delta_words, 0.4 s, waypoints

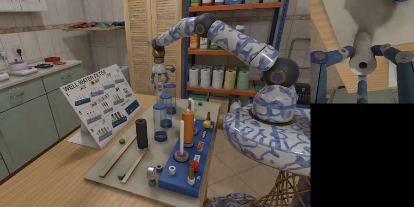R 13 394 1111, 1 100 -1, -88 0 -48, 36, tips 0 -25 146, 23 13 146, -23 14 146. Base. Camera 1308, -2 41 91, 100 4 0

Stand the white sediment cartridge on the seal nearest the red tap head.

R right 7 up 139 near 37 close 14t500517493i479488490m521487490 B500500500
